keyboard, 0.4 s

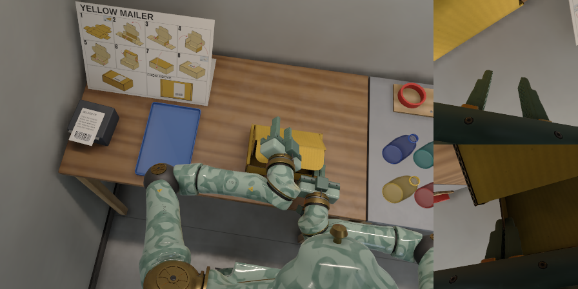R 311 1064 361, 19 18 96, -98 -5 21, 2. L 183 936 411, 14 36 92, -70 -63 35, 40. Base. Camera 1179, 1 93 36, 100 -1 0

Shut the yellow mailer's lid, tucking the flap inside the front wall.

R> x1 L> d35 f14 s15 k20 e19 j11 z4
